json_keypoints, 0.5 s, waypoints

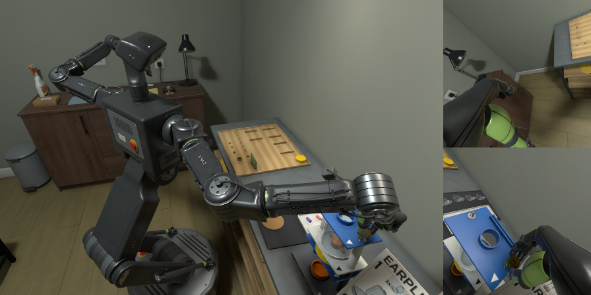R 121 -771 292, 0 1 -100, 98 -21 0, 17, tips 14 28 125, 24 61 125, 6 59 125, -10 43 56, -22 42 51. L 312 482 386, 0 0 -100, -100 0 0, 96, tips 15 12 123, 21 -106 124, 4 -106 125, -13 -107 122, -28 -104 102. Base. Camera -415 -793 815, 61 57 -55, 67 -74 -3
{"right": {"points": [120.7, -771.8, 411.7, 103.0, -767.0, 291.7, 139.0, -774.9, 291.7], "thumb": [14.4, 28.3, 124.7], "index": [24.0, 60.9, 125.4], "middle": [5.5, 59.4, 124.8], "ring": [-10.1, 43.3, 55.7], "little": [-21.9, 42.0, 51.1]}, "left": {"points": [311.5, 481.7, 505.8, 253.7, 481.8, 385.8, 369.7, 481.8, 385.9], "thumb": [15.0, 12.0, 123.1], "index": [21.1, -105.7, 124.2], "middle": [4.0, -106.2, 125.3], "ring": [-12.5, -106.9, 121.5], "little": [-28.1, -104.4, 102.2]}, "base": [0.0, 0.0, 0.000]}

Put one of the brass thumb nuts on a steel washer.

{"right": {"points": [119.7, -775.9, 407.7, 109.3, -769.4, 287.7, 132.2, -774.4, 287.8], "thumb": [16.3, 42.4, 120.8], "index": [22.3, 52.3, 122.5], "middle": [5.4, 53.2, 122.0], "ring": [-10.2, 43.6, 55.5], "little": [-21.2, 41.1, 51.7]}, "left": {"points": [312.2, 482.7, 505.3, 254.2, 482.6, 385.3, 370.2, 482.6, 385.3]}}
